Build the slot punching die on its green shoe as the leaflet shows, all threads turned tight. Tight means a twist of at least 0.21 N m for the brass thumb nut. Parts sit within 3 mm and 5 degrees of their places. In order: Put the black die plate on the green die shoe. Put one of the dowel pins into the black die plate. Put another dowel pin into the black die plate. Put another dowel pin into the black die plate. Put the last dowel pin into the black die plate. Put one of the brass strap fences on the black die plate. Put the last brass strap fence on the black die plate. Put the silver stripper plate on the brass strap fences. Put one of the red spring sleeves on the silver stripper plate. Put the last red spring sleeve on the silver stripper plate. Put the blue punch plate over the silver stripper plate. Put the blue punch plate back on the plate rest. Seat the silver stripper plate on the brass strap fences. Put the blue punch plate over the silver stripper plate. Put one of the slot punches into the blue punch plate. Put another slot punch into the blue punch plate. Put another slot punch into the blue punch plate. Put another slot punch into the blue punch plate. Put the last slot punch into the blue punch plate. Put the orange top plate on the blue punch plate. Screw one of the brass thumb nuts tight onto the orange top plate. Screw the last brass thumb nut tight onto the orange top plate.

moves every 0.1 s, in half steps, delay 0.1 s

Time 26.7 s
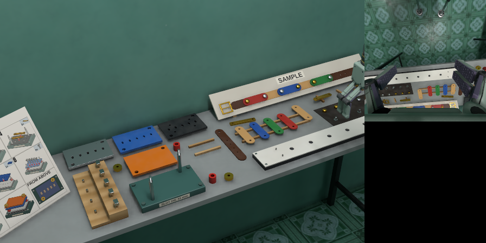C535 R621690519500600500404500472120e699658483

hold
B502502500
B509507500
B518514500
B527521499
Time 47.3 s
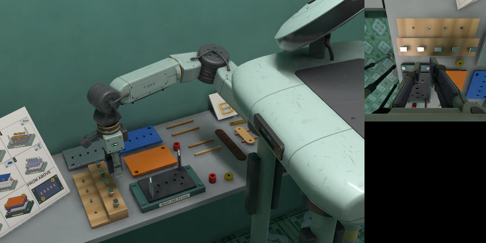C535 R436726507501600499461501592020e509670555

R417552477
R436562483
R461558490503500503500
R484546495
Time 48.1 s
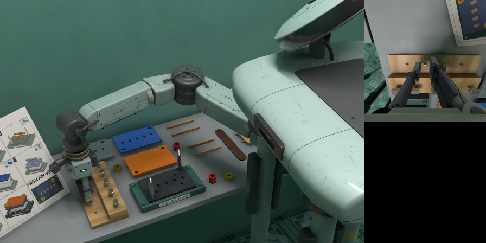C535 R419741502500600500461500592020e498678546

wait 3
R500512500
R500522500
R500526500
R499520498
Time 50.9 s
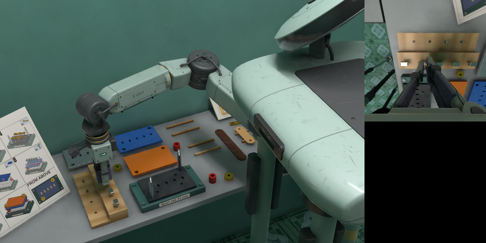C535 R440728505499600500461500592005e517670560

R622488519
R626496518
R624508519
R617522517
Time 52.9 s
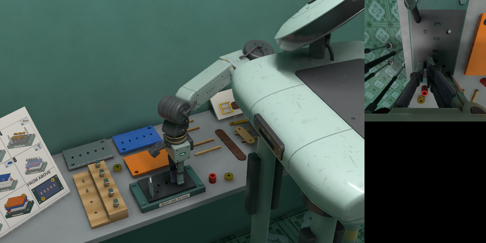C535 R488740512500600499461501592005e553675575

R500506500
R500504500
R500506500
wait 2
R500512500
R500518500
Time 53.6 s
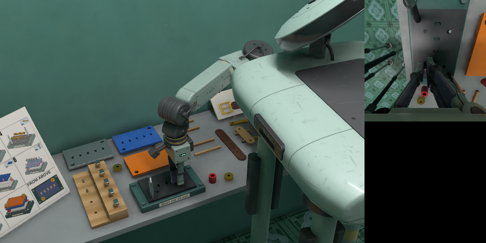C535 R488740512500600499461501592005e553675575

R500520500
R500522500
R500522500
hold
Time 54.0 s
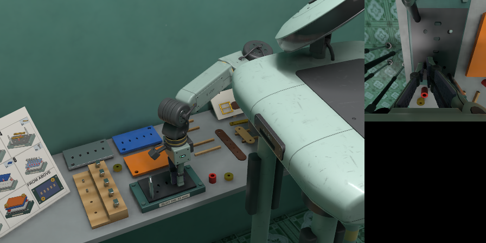C535 R488742512500600500461501592006e553676575

hold
R500508500
R500502500500500500510
R500500500500500500509
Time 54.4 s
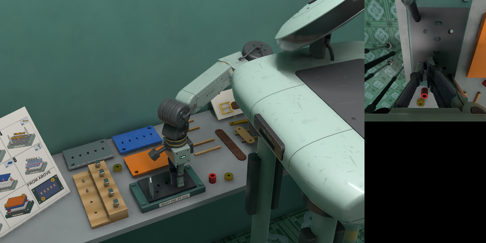C535 R488742512501600500460501592006e553675575

hold
hold
hold
hold
R498486501
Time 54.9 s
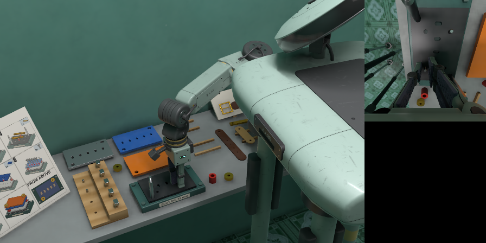C535 R488742512500600500460501592015e553675575

R490468501500500500505
R465458501500498500500
R437460501500494500500
R409466504500490500500
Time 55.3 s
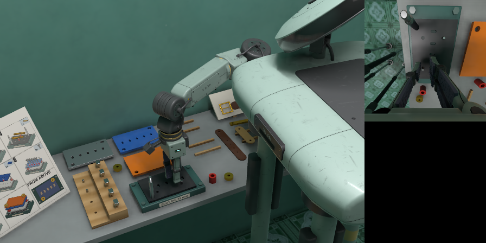C535 R483735512500600499459501591020e551673574

R392470505500488500500
R382476505500488500500
R382484505501488502500
R382492505501486502500
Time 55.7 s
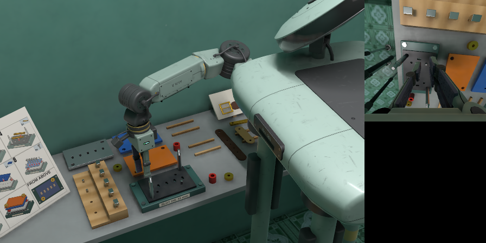C535 R457729514501600499451501587020e529671567

R379498503501486502500
R377506504501488504500
R382516505503488503500
R392530505503488501500
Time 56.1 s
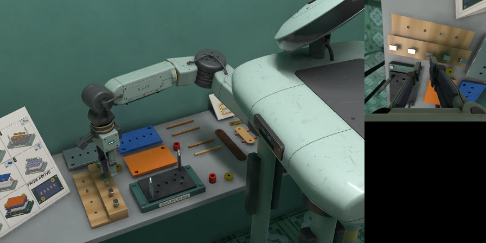C535 R431730514501600499443501582020e510674557

R411544504501490502500
R440550503501494504500
R471544501501496504500
R490526501
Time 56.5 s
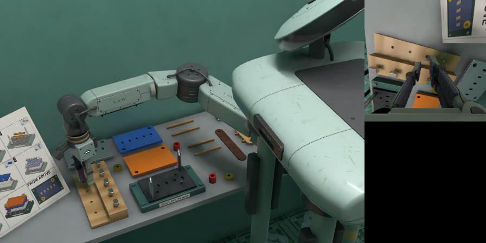C535 R417739515501600500438501579020e500680550

hold
R500502500
hold
hold
hold
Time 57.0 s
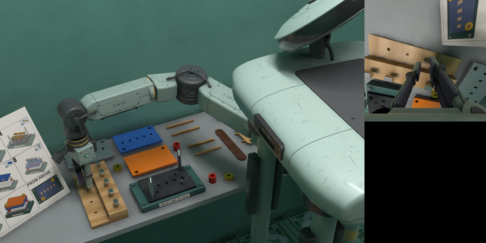C535 R417740515500600500438500578020e500681550

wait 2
R500514500
R500526500
R500530500
R500526500
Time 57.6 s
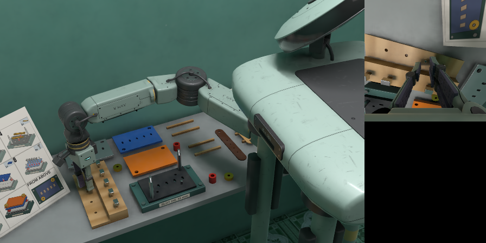C535 R417744515500600500438500578020e500683550

R500516500
hold
hold
R500498500500500500480
hold
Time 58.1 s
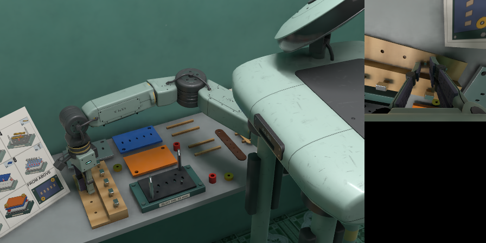C535 R417746515500600500438500578020e500684550

R500500500
hold
hold
hold
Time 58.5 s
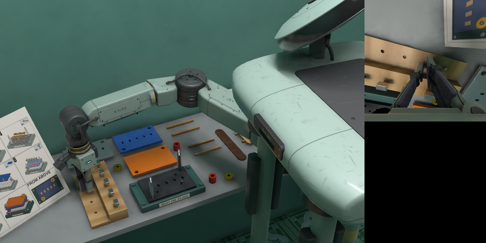C535 R417746515500600500438500578006e500684550

hold
hold
hold
hold
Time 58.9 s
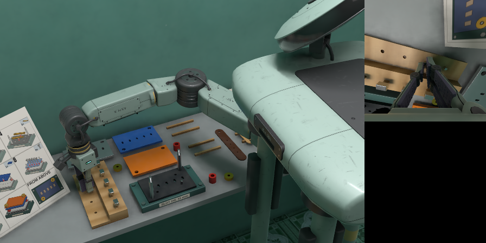C535 R417746515500600500438500578005e500684550

R500478500
R500452500
R504422499
R514406498
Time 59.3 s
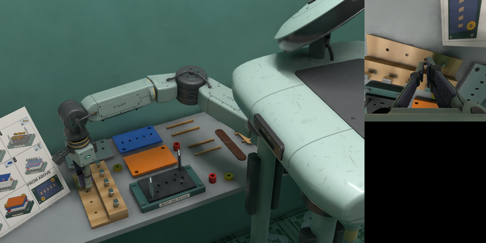C535 R417737515500600500438500579005e501679550

R536402495
R560414491
R584430487
R600452484e564476542
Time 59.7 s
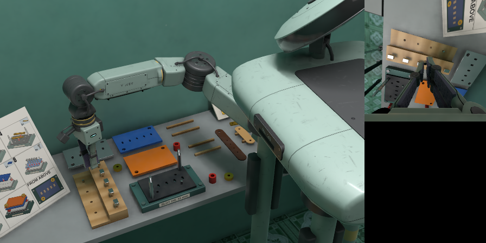C535 R429718513499600500438499578005e509669554

R610474483
R616494481497500497500
R616512481
R611528481
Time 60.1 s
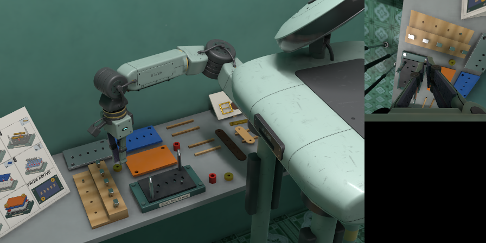C535 R453716509499600500438500579005e525666564

R600548484
R588564486
R558576490
R529578493
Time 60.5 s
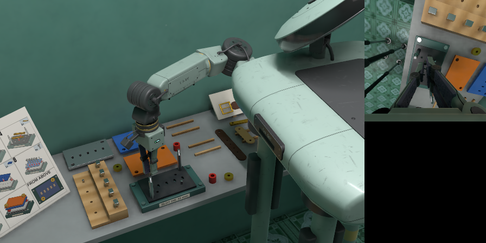C535 R470726507500600500438500578005e535669569

R511566496
R504548499
R500526500
hold
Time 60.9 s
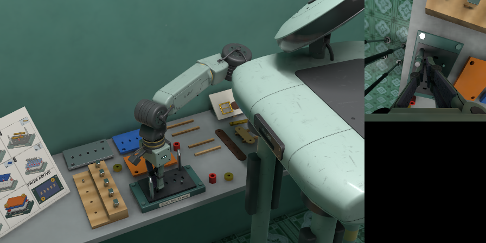C535 R473739506500600499438501579005e536675571

hold
hold
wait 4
R500502500499500498500
R500504500
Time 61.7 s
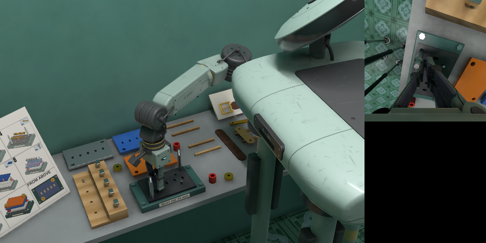C535 R473739506501600499438501578005e536675571

R500506500
R500506500
R500506500
hold
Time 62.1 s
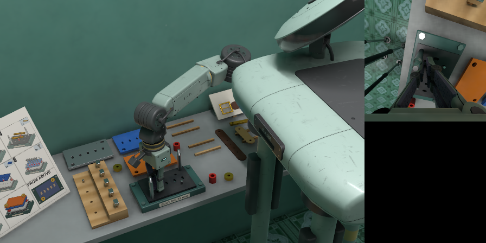C535 R473740506501600499438501578005e535676571

hold
R500510500
R500516500
R500518500
R500520500
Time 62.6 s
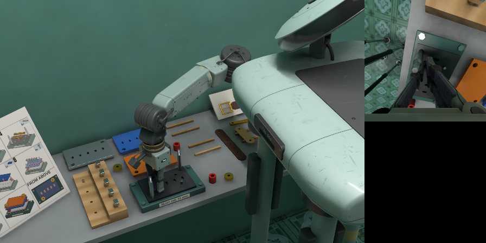C535 R472741506501600499438501579005e535676571

hold
hold
R500506500
R500502500500500500510
R500500500500500500509
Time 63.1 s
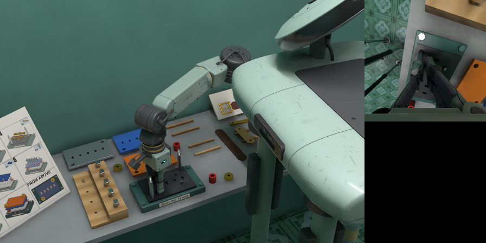C535 R472742506501600499438501579006e535677571

hold
hold
hold
hold
R500476500
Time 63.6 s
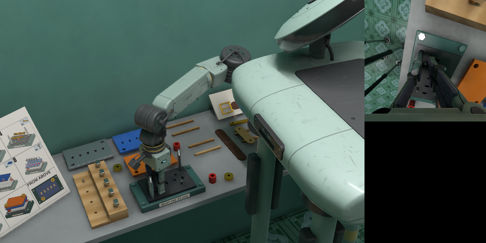C535 R472742506501600499438501579015e535677571

R500446500500500500505
R498414501
R494398502e503460489
R477402507500496500500e489468485
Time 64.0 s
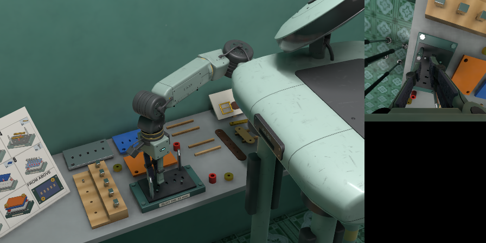C535 R472725506500600499438501579020e536669570

R454418513500488500500
R423442521500480500500
R400470528502476499500
R385498535502472499500
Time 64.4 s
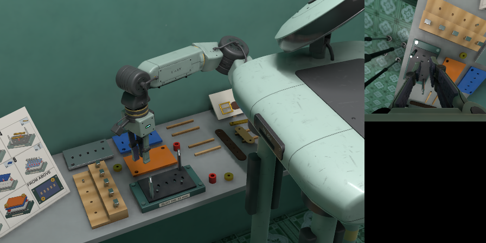C535 R457712510501600499429501570020e528666565

R381518534501472502500
R385536533501472502500
R388548532503472501500
R393562533503474501500
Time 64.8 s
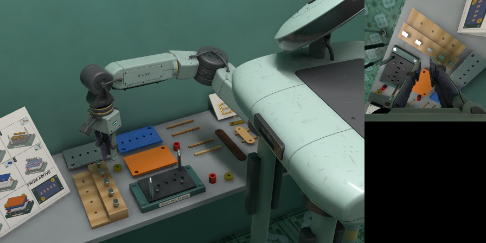C535 R435717517501600499417502556020e515670560

R399570531501476504500
R410580527501478504500
R427584522503482503500
R454574513503488503500
